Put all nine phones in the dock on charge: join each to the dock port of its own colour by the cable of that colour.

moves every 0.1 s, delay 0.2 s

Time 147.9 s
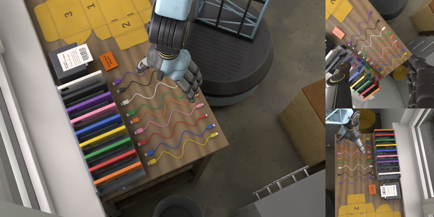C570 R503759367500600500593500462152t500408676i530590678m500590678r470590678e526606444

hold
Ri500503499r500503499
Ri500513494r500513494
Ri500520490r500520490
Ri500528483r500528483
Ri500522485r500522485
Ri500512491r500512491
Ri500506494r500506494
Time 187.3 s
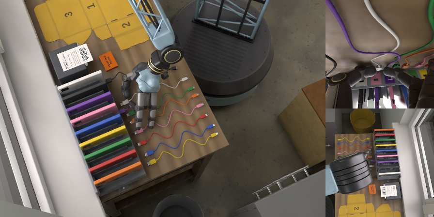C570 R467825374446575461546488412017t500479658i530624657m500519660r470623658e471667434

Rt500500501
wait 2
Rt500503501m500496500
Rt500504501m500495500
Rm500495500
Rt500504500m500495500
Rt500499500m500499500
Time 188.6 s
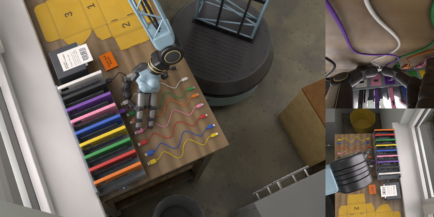C570 R467825374446575461546488412009t500483658i530621660m500514660r470620661e471668434

Ri500492506m500470479r500492506
Rt500520487i500492506r500492505
Rr500492505
Ri500492506m500470478r500492505
Rr500492505
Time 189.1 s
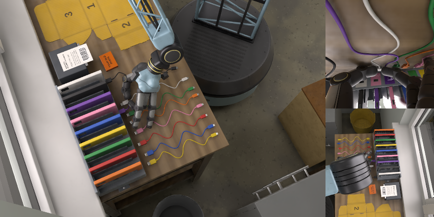C570 R467825374446575461546487412008t500482658i530618663m500514661r470609669e470668434

Ri500512489r500517488
Ri500515486r500517488
Ri500515486m500469478r500516488
Ri500506494r500511491
Ri500498502
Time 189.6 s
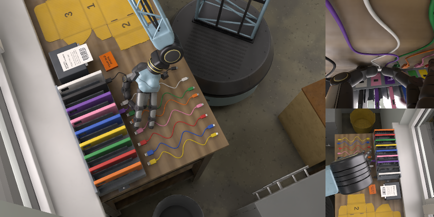C570 R467825374446575461546487412008t500483658i530628654m500514661r470617663e470668434

Ri500495505
hold
hold
hold
hold
R502497502
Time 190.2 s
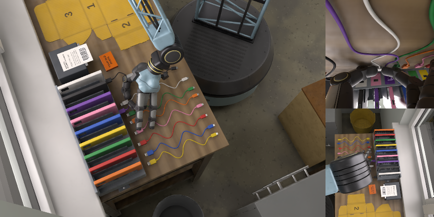C570 R467825374446575461546488412008t500483658i530627655m500514661r470626656e471668434

R504491505e500492505
R504482508e502483509
R502476512501500500500e506475510
R498475515504501501500e512469507
R493478516507503502500e517469501
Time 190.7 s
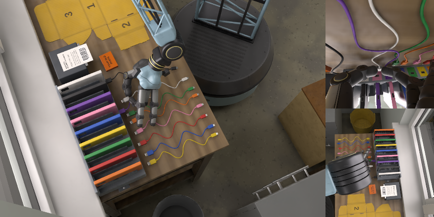C570 R468820377446575461546488412008t500483659i530627655m500514661r470626656e471664435

R488489517509504502500e515479496
R486501517508504502500
R487510512506502501500
R490513505504501501500
R493511501
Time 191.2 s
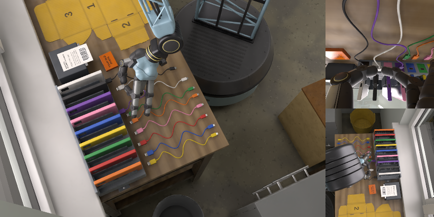C570 R464815385442577473542499409008t500483659i530627655m500514661r470626656e477653436

R496508500
R497503499
R497501499
hold
hold
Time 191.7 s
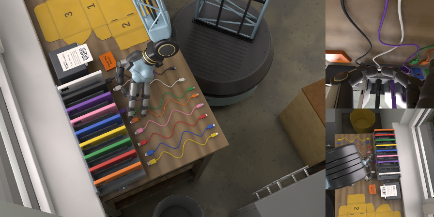C570 R461819386442577475542502409008t500483659i530627655m500514661r470626656e476657434

hold
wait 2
R499498498500501500500
R498496497
R498497497
R498499499
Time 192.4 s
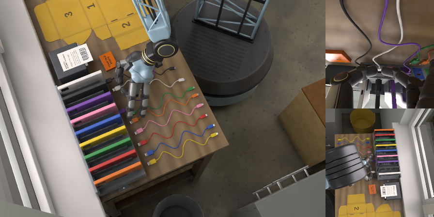C570 R460819385442577475542502409008t500483659i530627655m500514661r470626656e476656434

Re497501504
hold
R500500500
hold
hold
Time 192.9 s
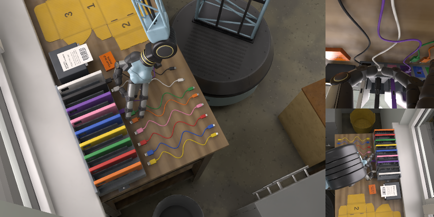C570 R459818385442577475541502409008t500483659i530627655m500514661r470626656e476656435

hold
hold
R499501500
R498501499
R497501499
R498501499
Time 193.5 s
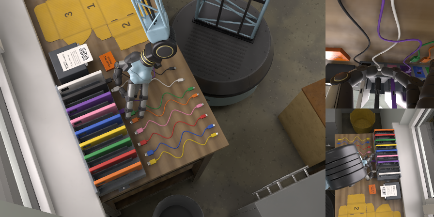C570 R459818385442577475541502409008t500483659i530627655m500514661r470626656e476656435

R498501499
R497500498
R497500498
R497500499
R496500499
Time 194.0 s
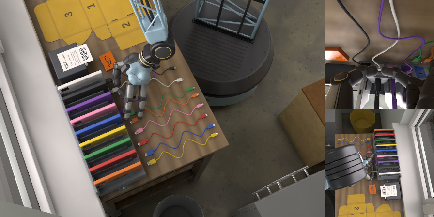C570 R458818384442577475541502409008t500483659i530627655m500514661r470626656e476657434

R496500498
R500500500
hold
hold
hold
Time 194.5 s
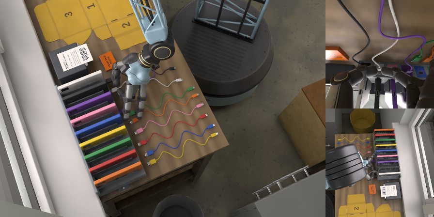C570 R458818384442577475541502409008t500482659i530627655m500513661r470626656e476657434

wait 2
R499500500499499499500
R498500499499498499500
R496500499499498499500
R496500498499498500500
R496500498499498500500
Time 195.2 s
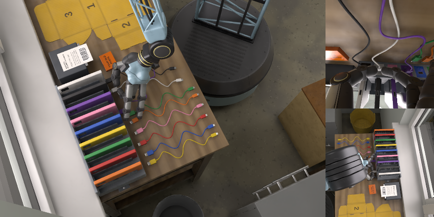C570 R458819384443578474542501409008t500482659i530627655m500514661r470626656e475656435

hold
hold
hold
R495500497
R493500497
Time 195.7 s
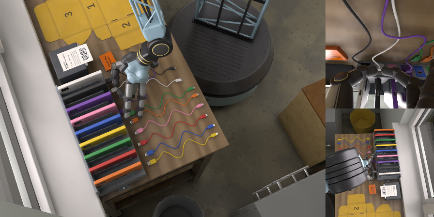C570 R457819384444578472544500410008t500482659i530627655m500514661r470626656e475656437

R492500496
R491500496
R491500496
hold
Ri500499501r500501499
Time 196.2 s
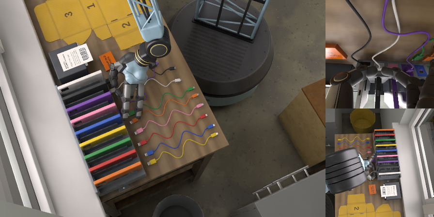C570 R455818383444578472544500410008t500483659i530627655m500514661r470626656e475656437

Rr500505494
Rt500515490m500476484r500501499
R498500500t500505497i500501500m500491496r500501499
R499500500t500499500m500500501r500500501
R500500500m500501500
R500500501t500499500
R503500502499500500500t500498500m500502500r500500501
R506501503499499499500t500496500m500504500r500499501
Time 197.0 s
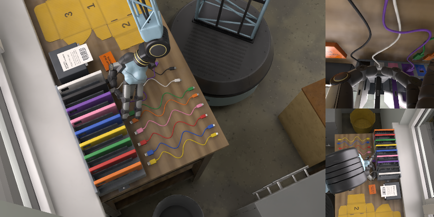C570 R455818383443577472545500411008t500482659i530626655m500514661r470626656e475656437

R511502504498498499500m500505500r500498502
R512504505498497499500i500499500m500504499r500500501e492507508
R510505505498497500500t500500499i500499501m500502499
R507505503i500500499m500500499
Ri500503497
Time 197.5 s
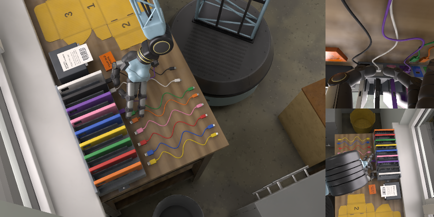C570 R459819384445577469547498412017t500478659i530625656m500518661r470625657e473657439

R502501500i500502498
hold
Ri500504496
Rt500502500i500502498m500498500
Rt500505500m500495500
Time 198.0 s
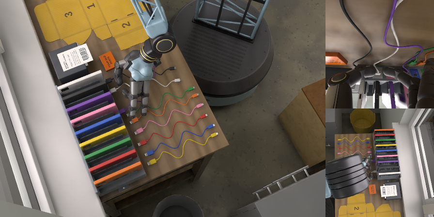C570 R461820385445577467548497413017t500479658i530622659m500519660r470625656e472659439

Rm500495500
Rt500504500i500503497m500496500
Rt500500499m500498499r500499501
Rt500504498i500501499m500492496r500495505
Rt500502500i500504496m500499500r500499500
Rt500502499i500503497m500496499r500499501
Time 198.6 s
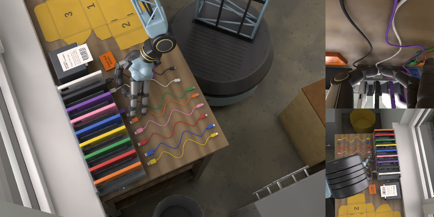C570 R461820385445577467548497413007t500483658i530621660m500514660r470625657e472659439

Rt500505498i500500499m500493497r500496504
Rt500501501i500503497m500502501r500502498
Ri500503497r500502498
Rt500499502i500508493
hold
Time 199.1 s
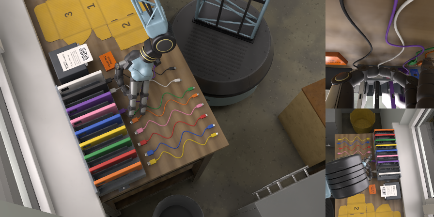C570 R461820385445577467548497413000t500486657i530617663m500507658r470621660e472659439

R498500499i500507494
R496500498
R495500498i500503497
R495500498
R495500498
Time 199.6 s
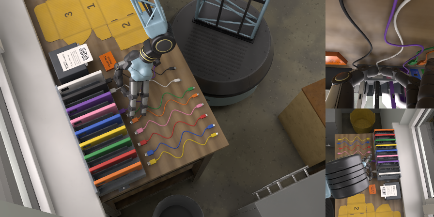C570 R460820385445577467548497413004t500485659i530623658m500512660r470624657e472659439

R495500498t500500499i500503497
R497500498
hold
hold
hold
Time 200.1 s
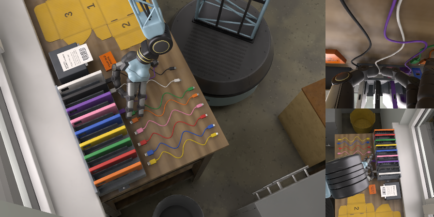C570 R458820384445577467548497412003t500485657i530622659m500512660r470624657e472659440

Rt500495501m500504501
R500500500t500492501m500507501
Rt500491501
Rt500492501
Rt500493501
hold
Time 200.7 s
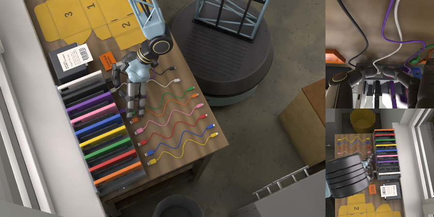C570 R458820384445577467548497413014t500481657i530622659m500518661r470624657e472659439

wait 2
R503496499t500496502
R507491495
R515488484499501499500t500497502e509491492
R521489472499502499500t500502500e514494483
R524492462498504500500t500504500e518499473
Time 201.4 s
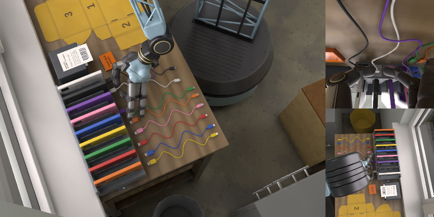C570 R459819383445577467548497413020t500476658i530622659m500519661r470624657e473657438

R527495456497505500500t500504499e520504468
R526497453497507499500e520508467
R525499453497507499500e520510468
R524501454497507500500e519512469
R524502457497506500500e517514471
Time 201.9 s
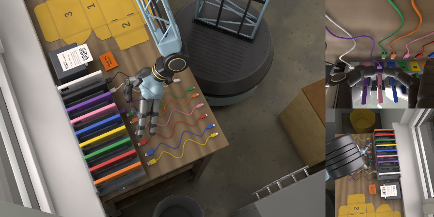C570 R471815364444576468541493409017t500478658i530623659m500519661r470624657e482657426

R520503462497505500500
R517505467498503500500
R513507474
R509508480499500500500
R504509488
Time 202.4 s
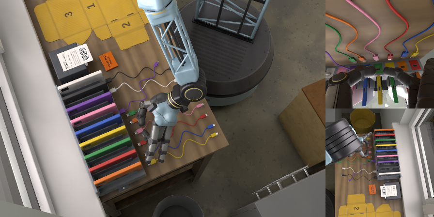C570 R482816343441575471532488406017t500479658i530623659m500519661r470624657e491664411

R501508493
hold
hold
hold
hold
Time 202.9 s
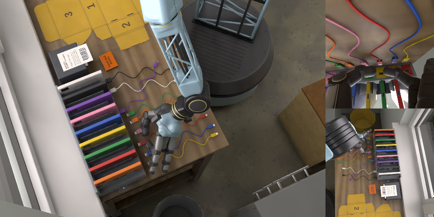C570 R485820337441575470532488406017t500479658i530623659m500519661r470624657e493669407

hold
R499501499500498500500
R498503499500497500500e495504503
R497507498500496500500
R496509498500495500500
R497508498
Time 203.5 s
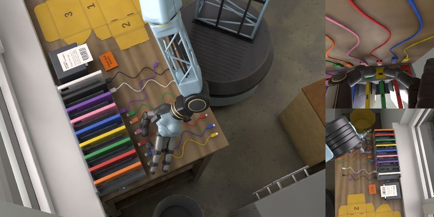C570 R484821336442575469534488407017t500479658i530623659m500519661r470624657e492669407

R498506499
R499506500
R500507500
Rt500500501
R500507499
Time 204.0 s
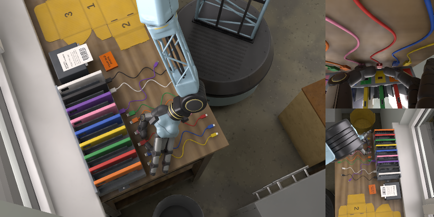C570 R483824336443575467538488408016t500479657i530623659m500519661r470624657e491672407

hold
hold
R500508500
R500509500
Rt500499502
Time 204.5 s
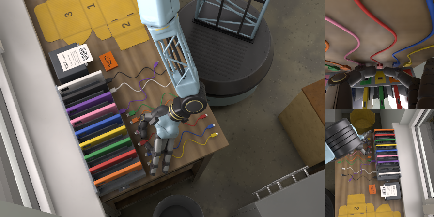C570 R483824336442575468538490408016t500480657i530623659m500519661r470624657e492672407

hold
R500509499
hold
Rt500502501i500502498m500497499
Rt500505501m500494500
hold
Rt500505501m500495500
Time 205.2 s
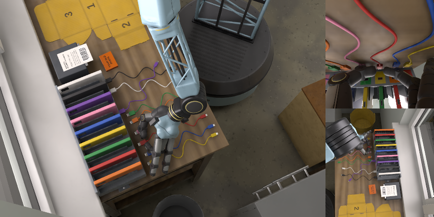C570 R483824336442575469538491408015t500480657i530622659m500518660r470624657e492672406

Rt500505500m500494499
Rt500500499m500499499
Rt500506496i500501499m500488492r500497503
R500509500t500513492i500498502m500477484r500493506
Rt500518490i500494505m500470478
